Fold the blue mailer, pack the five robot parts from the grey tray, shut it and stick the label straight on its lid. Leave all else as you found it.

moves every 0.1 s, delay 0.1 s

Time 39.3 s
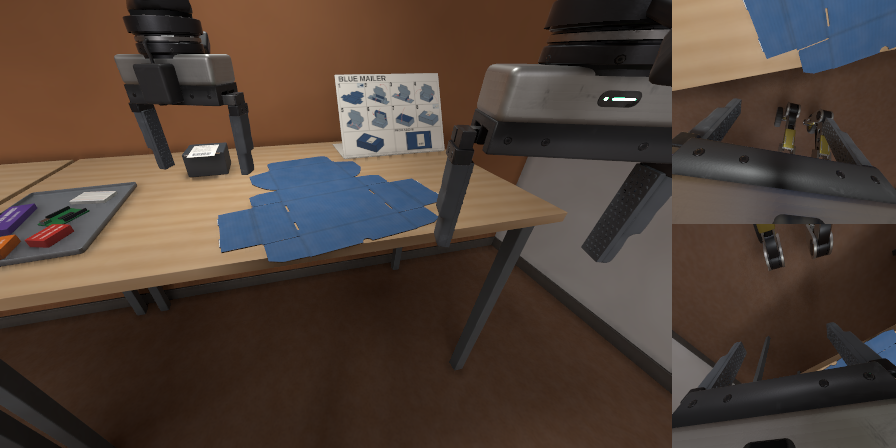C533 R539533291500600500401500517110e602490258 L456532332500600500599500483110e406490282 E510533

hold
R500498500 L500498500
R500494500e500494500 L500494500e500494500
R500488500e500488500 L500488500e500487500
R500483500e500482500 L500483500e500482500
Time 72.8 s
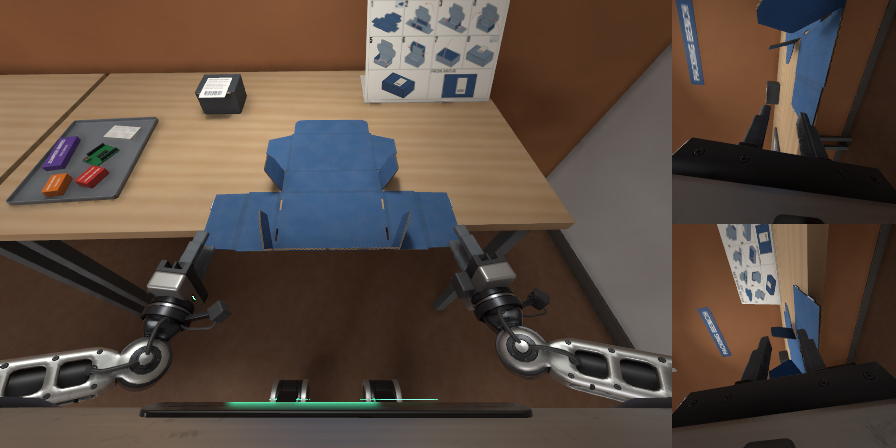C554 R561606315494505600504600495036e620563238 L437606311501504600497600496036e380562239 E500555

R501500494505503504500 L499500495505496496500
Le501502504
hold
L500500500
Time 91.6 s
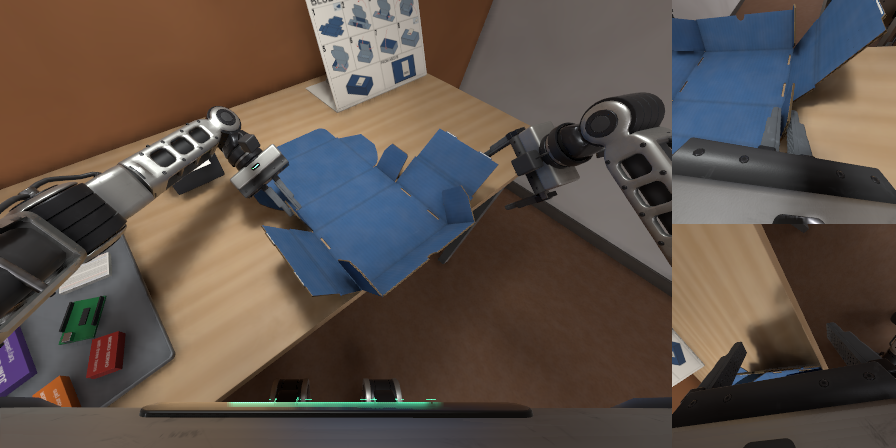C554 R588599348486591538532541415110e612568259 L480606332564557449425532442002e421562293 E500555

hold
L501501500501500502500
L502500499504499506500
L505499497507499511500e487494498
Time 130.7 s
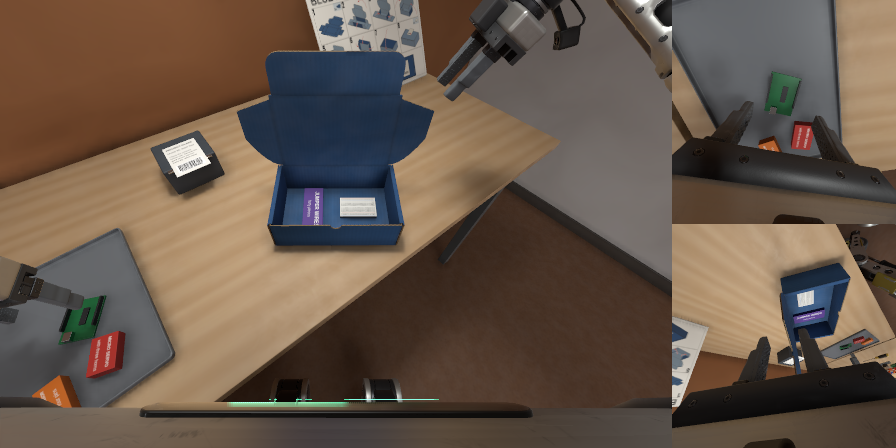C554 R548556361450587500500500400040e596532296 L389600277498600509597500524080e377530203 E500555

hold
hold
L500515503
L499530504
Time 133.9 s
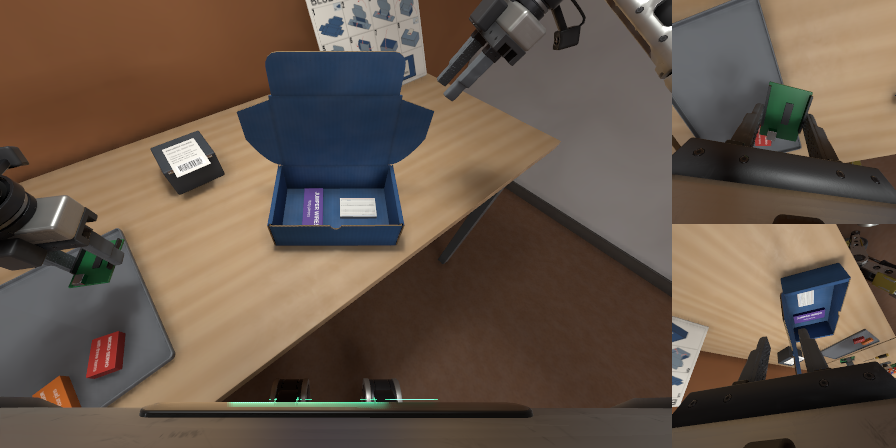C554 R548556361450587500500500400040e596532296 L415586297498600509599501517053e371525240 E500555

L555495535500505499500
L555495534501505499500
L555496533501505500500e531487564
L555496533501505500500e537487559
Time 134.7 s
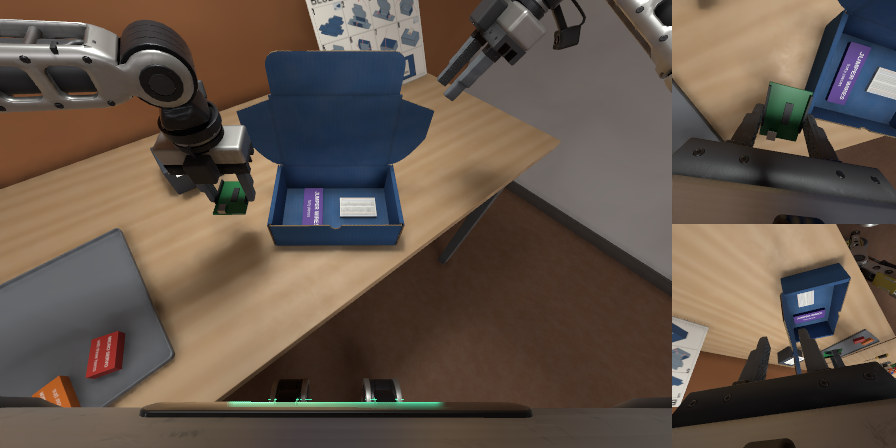C554 R548556361450587500500500400040e596532296 L462583325499600508600500502053e401517292 E500555

L555508531
L550517529e553509526
L535535522e540517517
L518549514e524526510
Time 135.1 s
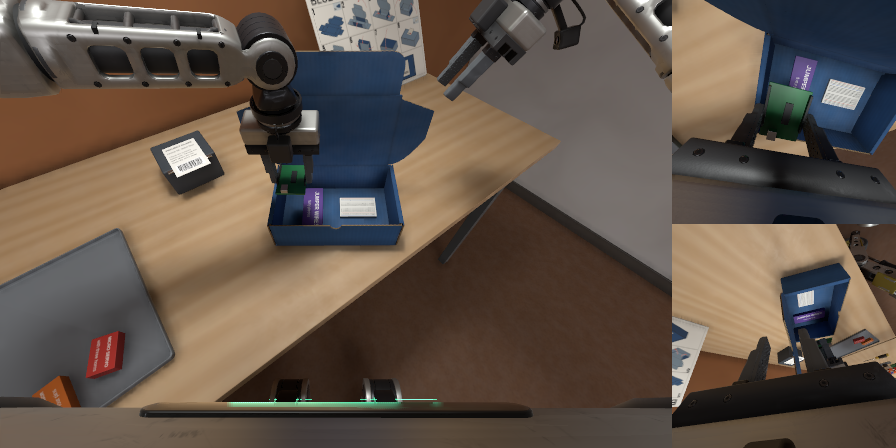C554 R548556361450587500500500400040e596532296 L485588338499600508600501501053e423521304 E500555

L505550507e510527503
L500540502e506520501
L498528500e503516500
L499519500e503512500
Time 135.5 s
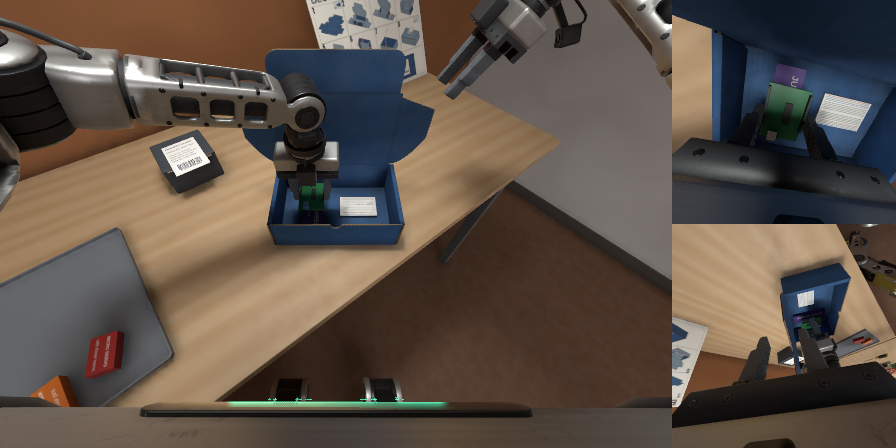C554 R548556361450587500500500400040e596532295 L488607340500600509600500501053e427531305 E500555

L499513501e502508500
L499507501500500500513e501503500
L499504500
hold
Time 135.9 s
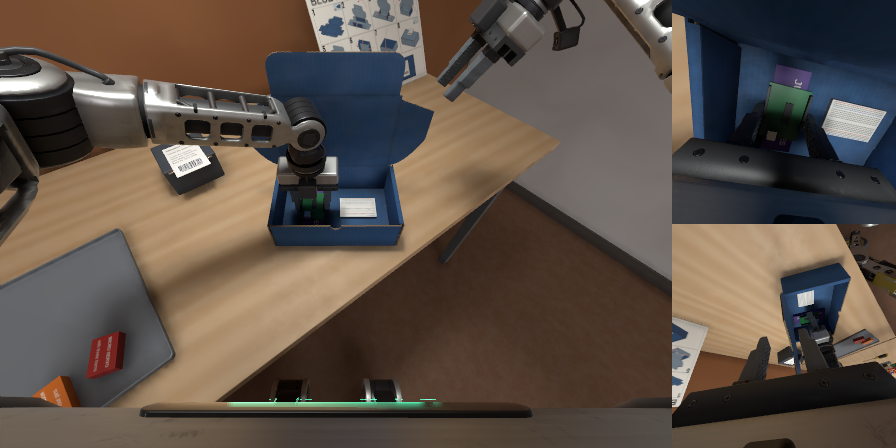C554 R548556361450587500500500400040e596532296 L487612341500600509600500501066e427533305 E500555

hold
hold
hold
L500485500
L500468499
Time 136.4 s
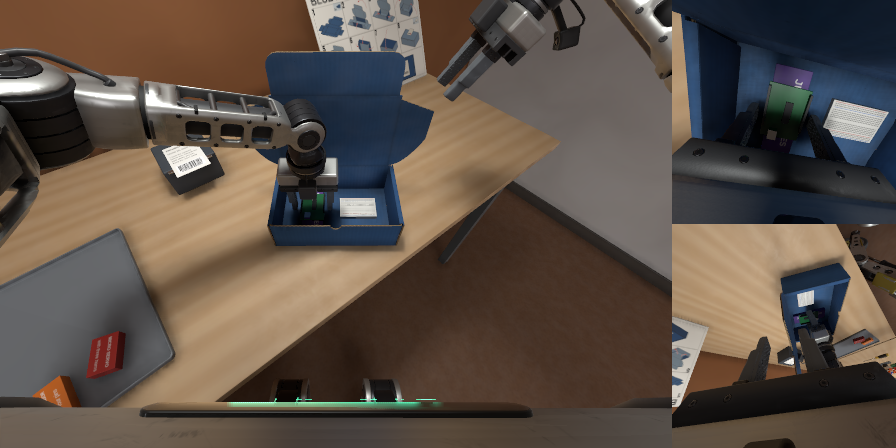C554 R548556361450587500500500400040e596532295 L487610340500600509600500501066e427532305 E500555

L499451499
L496443495e487467496
L480449485500503499500
L462464473501507499505
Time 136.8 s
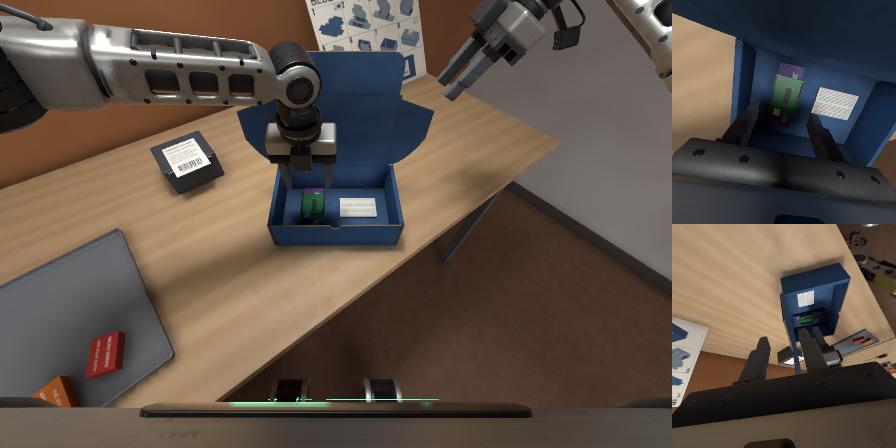C554 R548556361450587500500500400040e595532296 L484588337500600509600500499066e419519302 E500555

L449481467502513499500
L446492464503519498505
L445499463503522497500
L445502462504522497505e443506442
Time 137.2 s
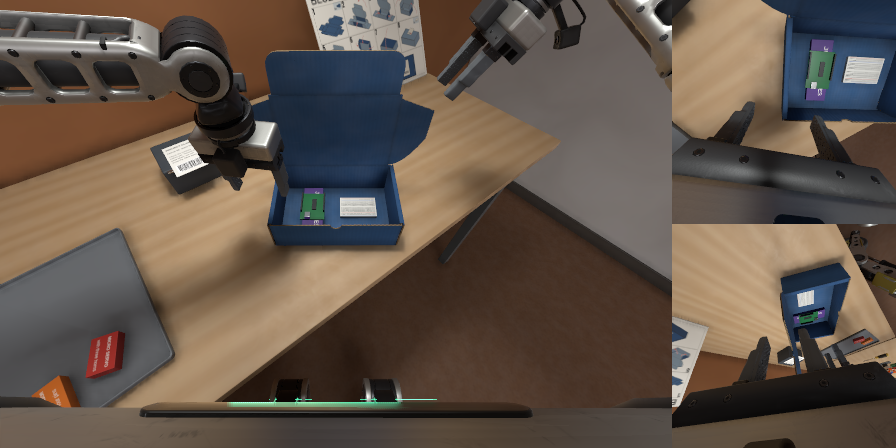C554 R548556361450587500500500400040e596532296 L462582323507599513597497474076e393518286 E500555

L446503460504523498500e448507433
L448503459504523498503e455511424
L448503462503522497500e464515417
L447503465503522497500
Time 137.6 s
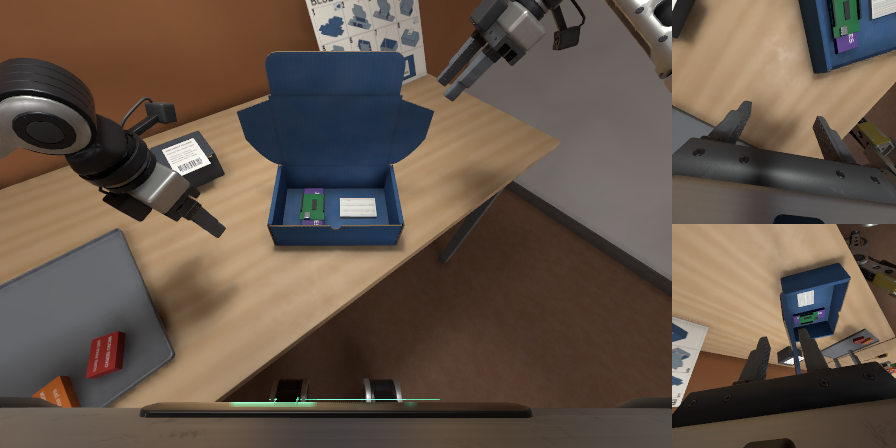C554 R548556361450587500500500400040e596532296 L439583306516597516583496444084e374523254 E500555

L445504464503523498500
L445504460504523498500
L449506452504522498500e513518409
L455509444504522498500e525518413
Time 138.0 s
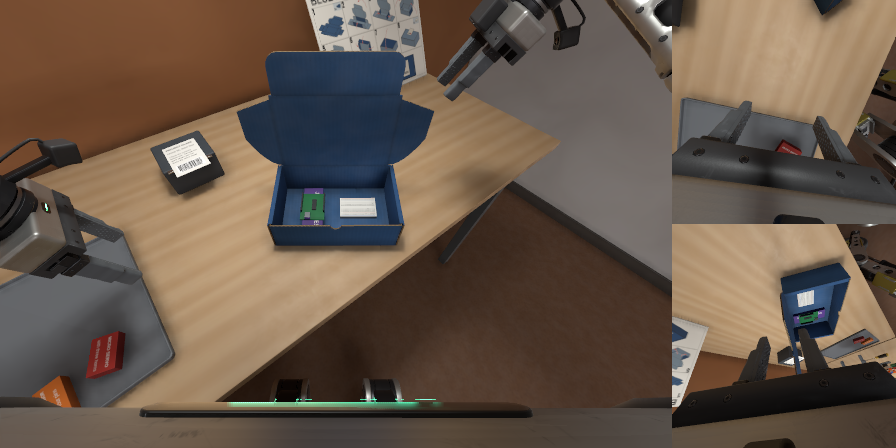C554 R548556361450587500500500400040e596532296 L417585289525596515560498420084e373530215 E500555

L468518439504523497500e533510423
L479527440503521498500e536504436
L487532459501513499500e524501462
L492531480500505500500
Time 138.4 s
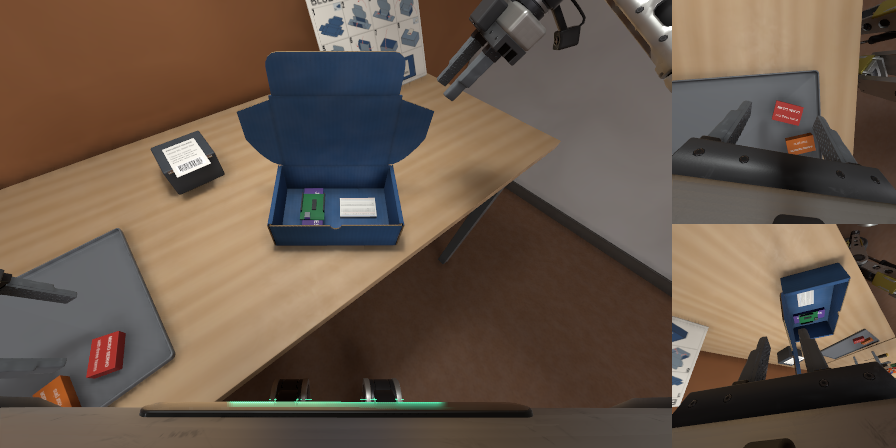C554 R548556361450587500500500400040e596532296 L407595266532594513535501406084e386533188 E500555

L495520493
L498507498
hold
hold
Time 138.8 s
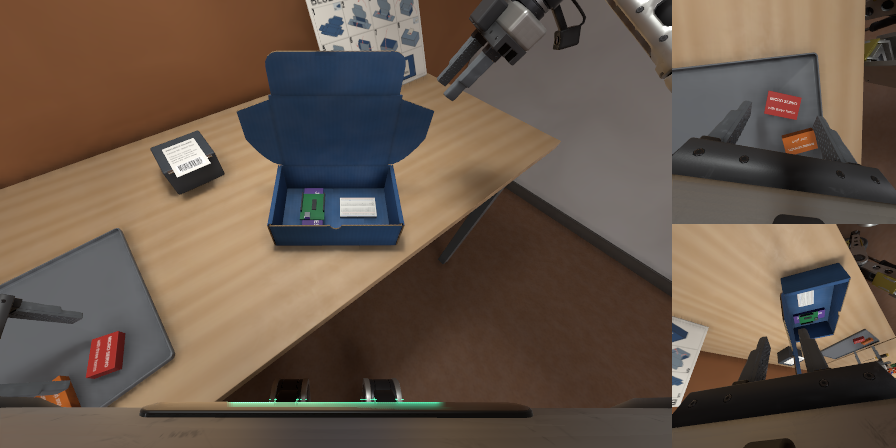C554 R548556361450587500500500400040e596532296 L406600264532594512535500406084e386533187 E500555

L502515501
L504530502500499500500e494504509
L505531502e494506510
L504524502500499500500e495505507
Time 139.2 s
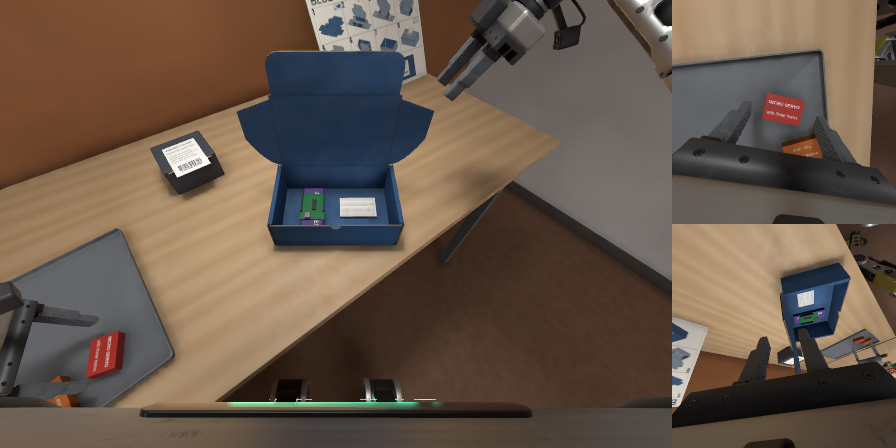C554 R548556361450587500500500400040e596532296 L407610265532594512535500406084e384534190 E500555

L503517500
L501511500
L500505501
hold
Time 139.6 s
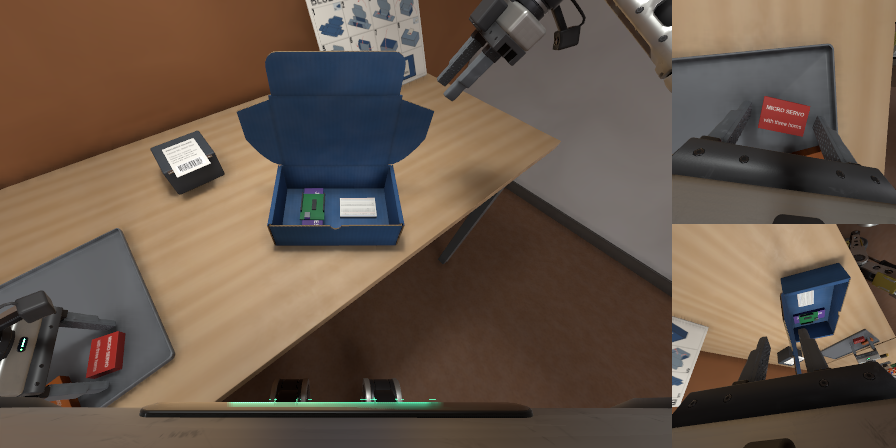C554 R548556361450587500500500400040e596532296 L408615265532594512536500407084e383535193 E500555

L500500500
L500500500500500500460
L500500500500500500460
L500500500500500500460
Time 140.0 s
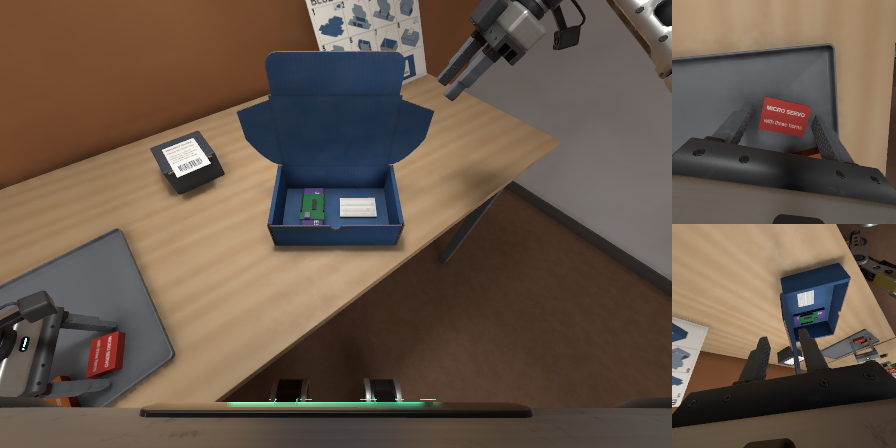C554 R548556361450587500500500400040e596532296 L408615265532594512536500407057e383535193 E500555

L500500500500500500490
L500500500500500500490
L500500500500500500490
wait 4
L501488501
L502473502
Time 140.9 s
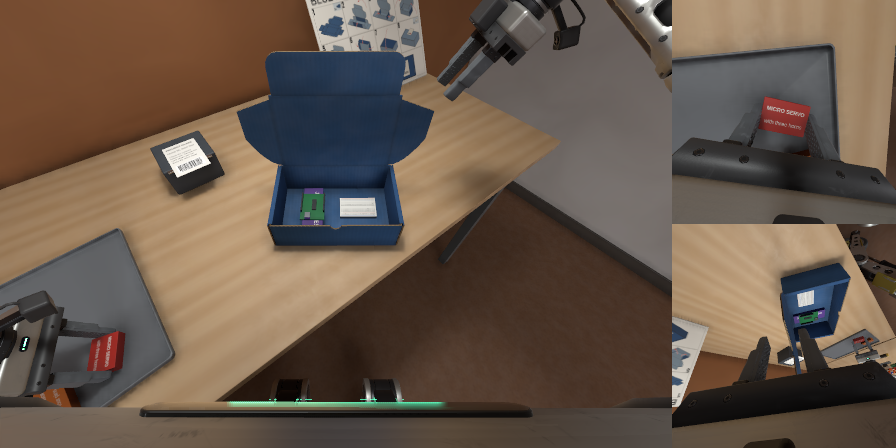C554 R548556361450587500500500400040e596532296 L408613266532594512536500407056e383534192 E500555

L507457508e502497497
L511448519500498500500e496501506
L511451538500490500500e484503528
L512460556500482499500e474500551
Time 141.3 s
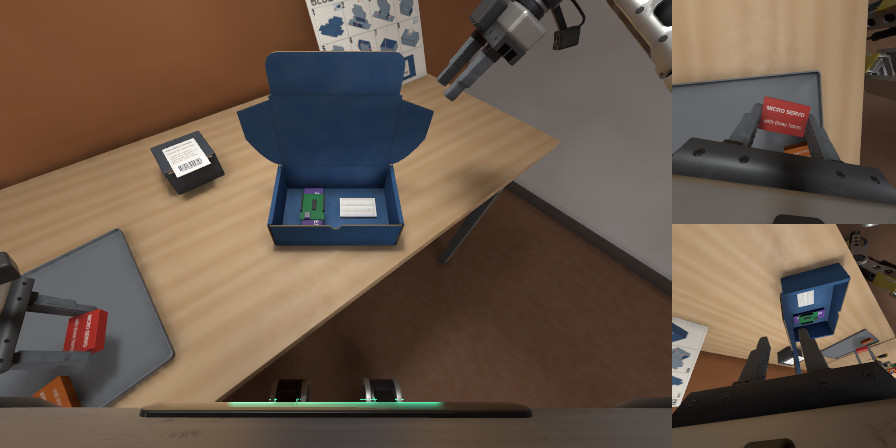C554 R548556361450587500500500400040e596532296 L411593274530594514542500409056e381534196 E500555

L523473564500478499500e471492568
L536484562500477500500e476485579
L548491556501476500500
L555494549501476500500
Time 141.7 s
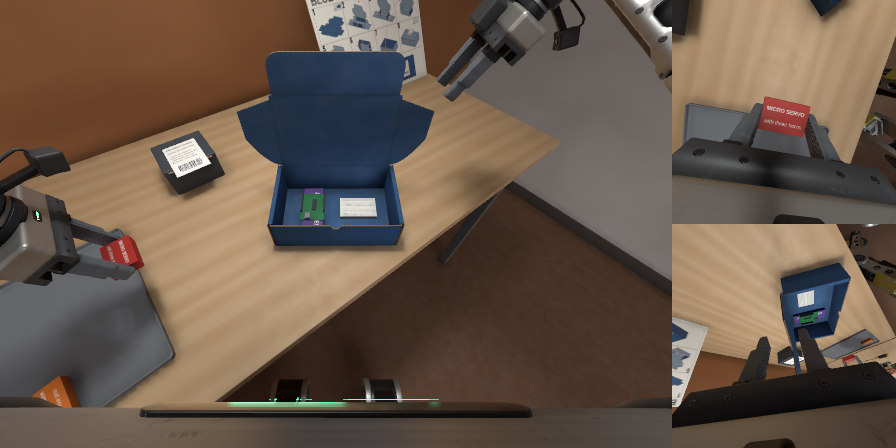C554 R548556361450587500500500400040e596532296 L425585300524594523569500428056e371528228 E500555

L559496539501476500500
L561497531501476499500
L561497524501477499500e532480583
L559498520501477499500e544482578
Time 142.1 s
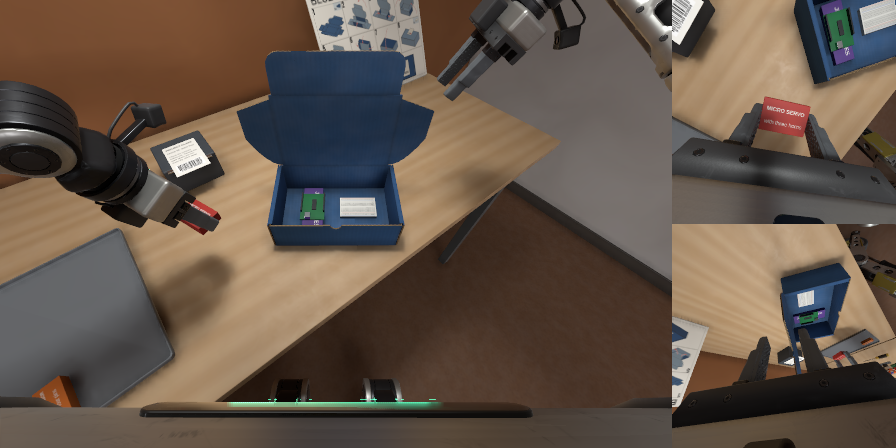C554 R548556361450587500500500400040e596532296 L451583314515594530590500456056e379519266 E500555

L558498522501476500500
L558499526500476499500
L559499527500477499500
L560500527500480499500
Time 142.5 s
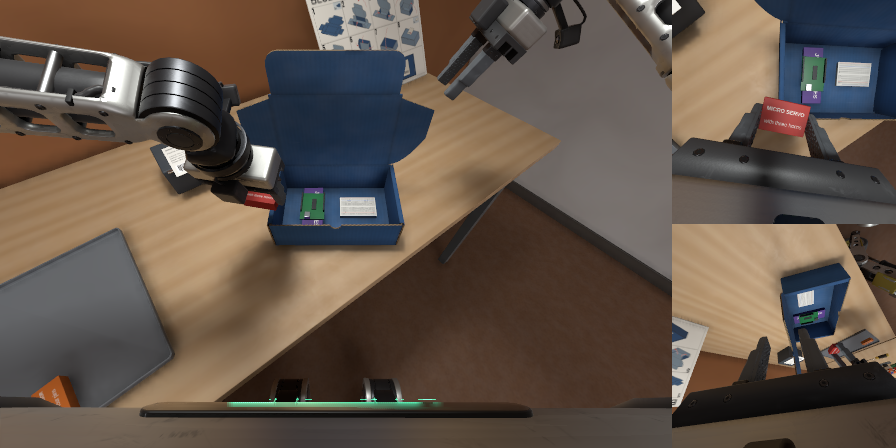C554 R548556361450587500500500400040e596532296 L476582325503594534599500490056e404515294 E500555

L560502526501488500500e566501533
L560505526500495500500e564503524
L560509527e562509517
L556517525e558516511
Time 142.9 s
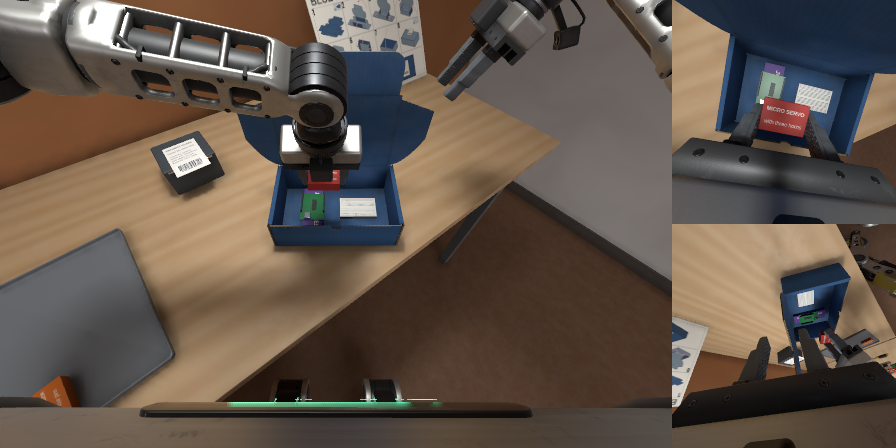C554 R548556361450587500500500400040e596532296 L502585336499594533600501502056e433518306 E500555

L539535519501501499500e541523505
Re499503501 L521550512e526530501
L507549507e515529500
L501539503
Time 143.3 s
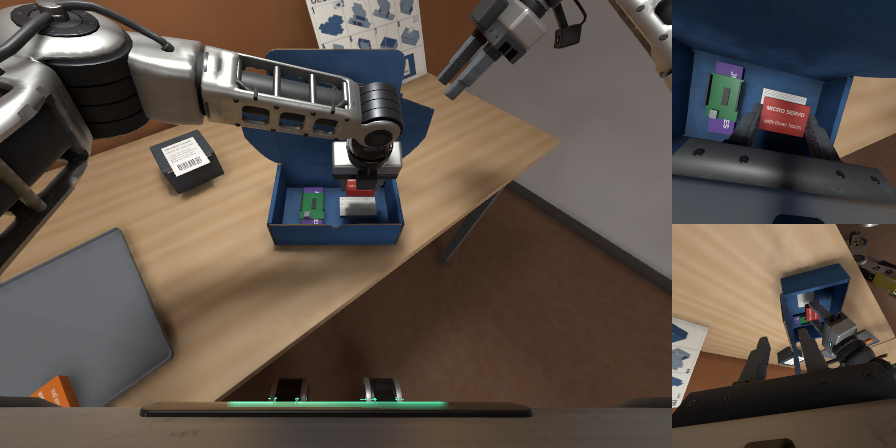C554 R548556361450587500500500400040e596532296 L514602342499594534600500501056e447529307 E500555

L498529501
L498520500
L499512501
L500508500500500500514
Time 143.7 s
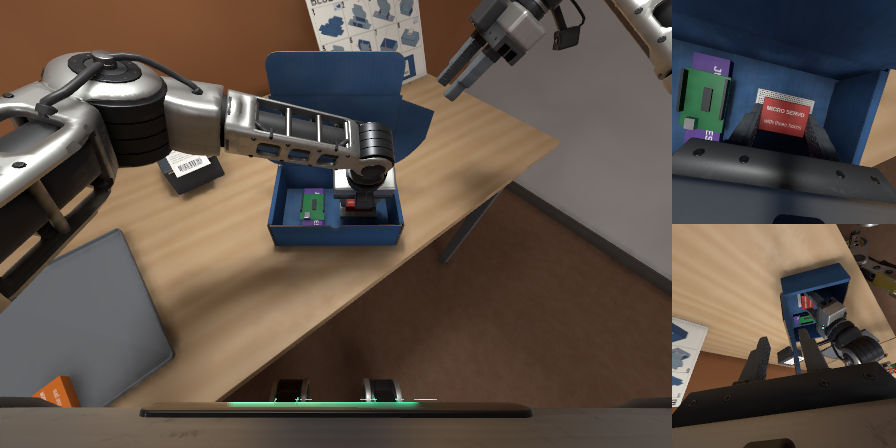C554 R548556361450587500500500400040e596532296 L513612342500594534600500501056e448535307 E500555

hold
hold
L499500500
hold
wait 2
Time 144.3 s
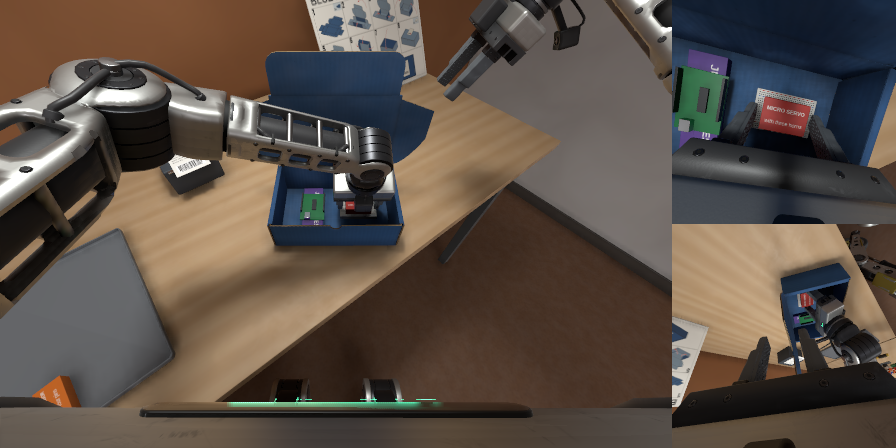C554 R548556361450587500500500400040e596532296 L513613342500594534600500501070e448535307 E500555

L500486500
L500469500
L500452499e492470502
Re500500500 L497445496e490466501
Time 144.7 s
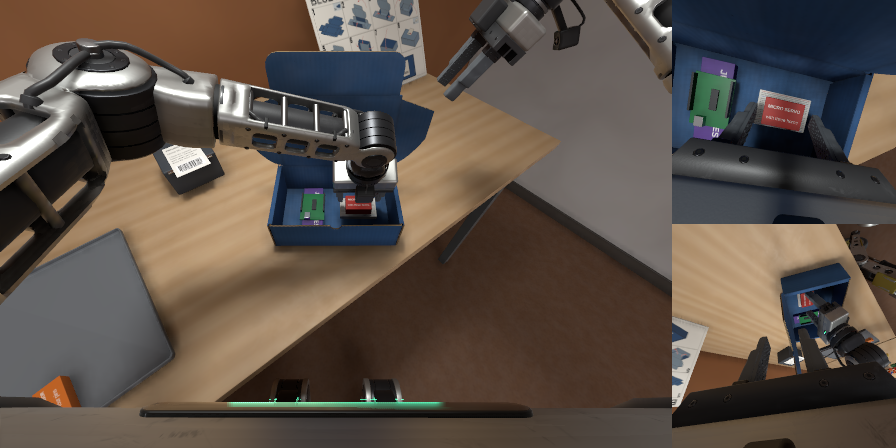C554 R548557361450587500500500400040e596532296 L513601342500594534600500501070e446529307 E500555

L481451489e475469499
L462465480500502500500e456475495
L449478476500509500500
L446489473500517499497
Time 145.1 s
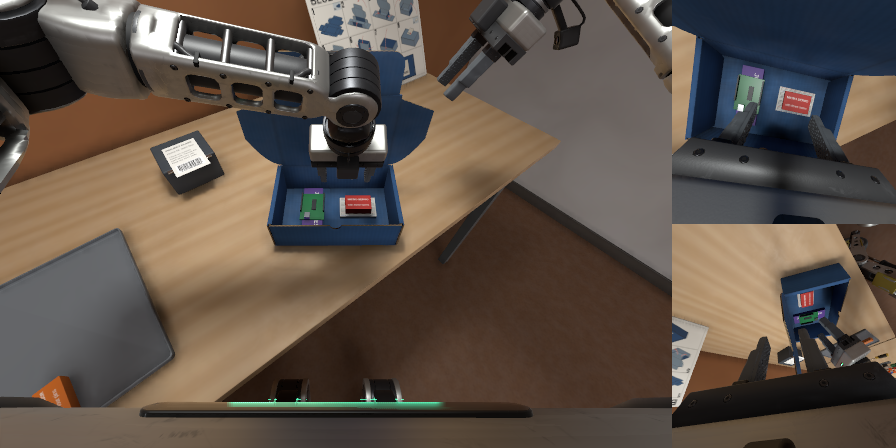C554 R548556361450587500500500400040e596532296 L499584335502594535600500495070e429517305 E500555

L445496472500525498500
L445499472500530498500
L445500471501532498500e429502451
L445502470501532499497e433503441
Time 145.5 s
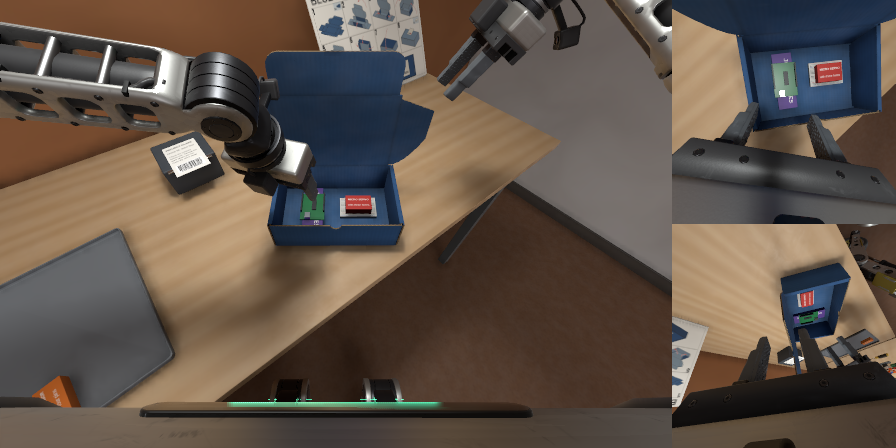C554 R548556361450587500500500400040e596532296 L476583323519593532590497456067e397517289 E500555

L446502469500532498500e440508432
L448502468500531498500e451511428
L449502467501531498500
L450503465501531498500
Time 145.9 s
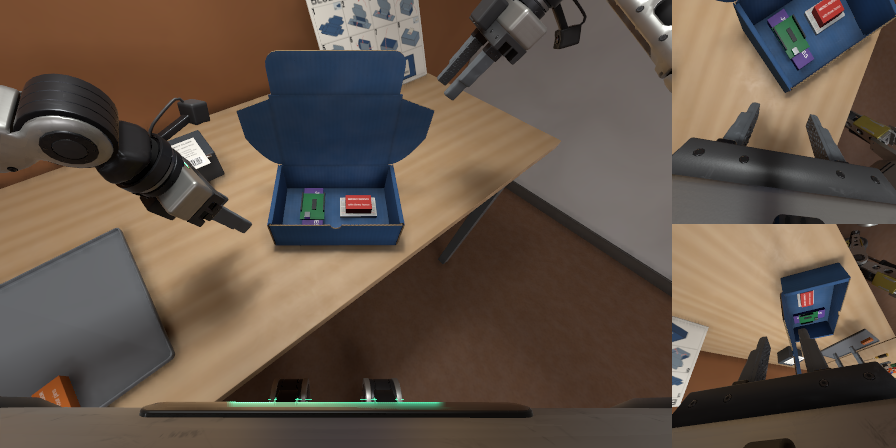C554 R548556361450587500500500400040e596532296 L454583309534592521560496420064e375521259 E500555

L450503462500531498500
L450503460500532499497
L450502457501533499500
L451503455500533498500
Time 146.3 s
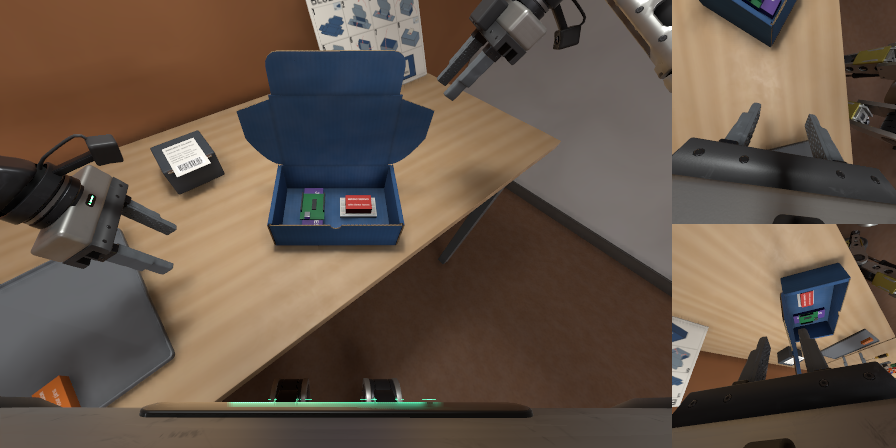C554 R548556361450587500500500400040e596532296 L433584292542591504517497402061e371528229 E500555

L453503452500532498500
L455504450500532498500e510511455
L455505448500533498500
L456508448500533498500
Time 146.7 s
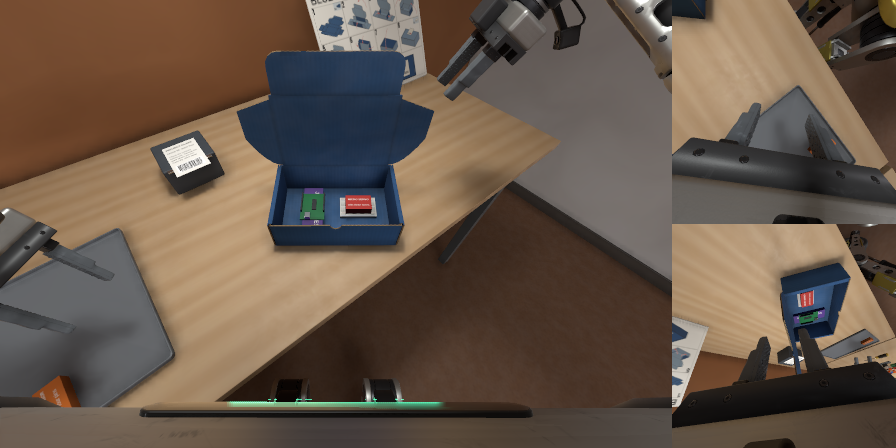C554 R548556361450587500500500400040e596532296 L413585271543589485470499405061e375532209 E500555

L457516450500532499500
L460524453500529499500e511499476
L470529465499519499500e508502484
L482531480499508500500
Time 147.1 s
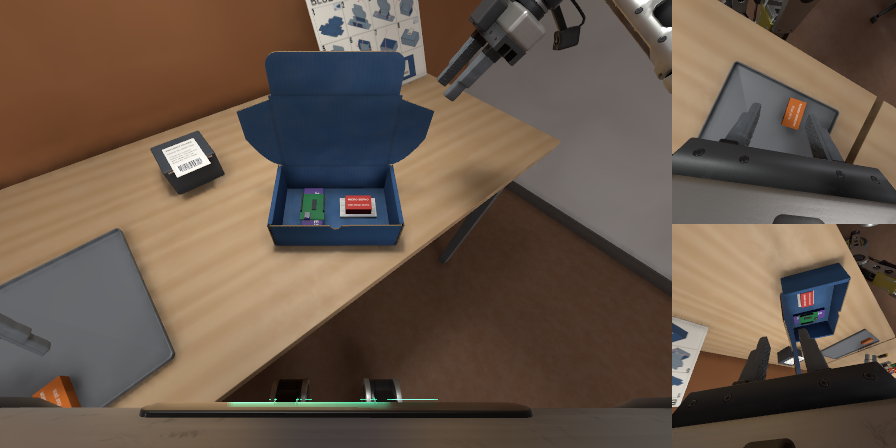C554 R548556361450587500500500400040e596532296 L398594253537588470436501423061e379532198 E500555

L491522492
L497509497
hold
L499500499500500501500
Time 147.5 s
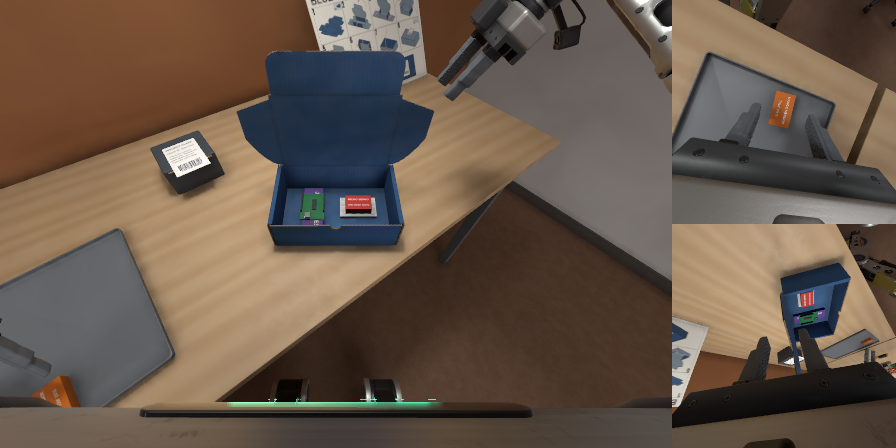C554 R548556361450587500500500400040e596532296 L396600251536588469435500424061e379532198 E500555

L499500500
L500501500
L502512499500501500500
L503527498500502500500
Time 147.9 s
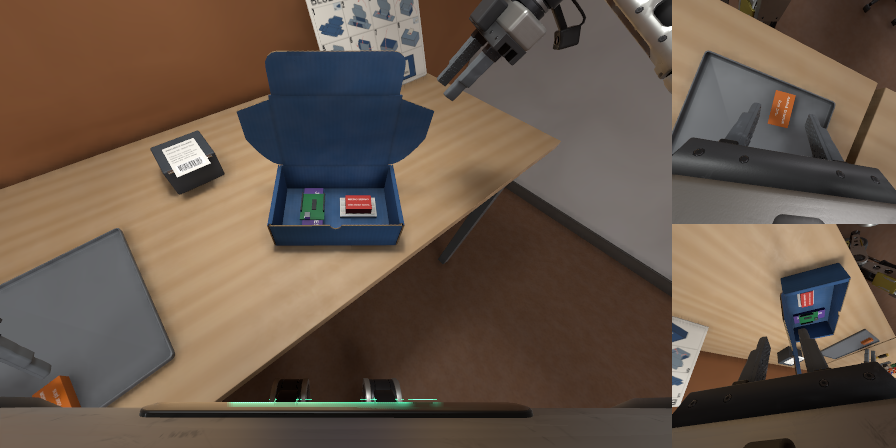C554 R548556361450587500500500400040e596532296 L396602250535588469434500425061e379532198 E500555

L504531497500503500500e496503509
L503526498
L502518499500502500500
L501512499
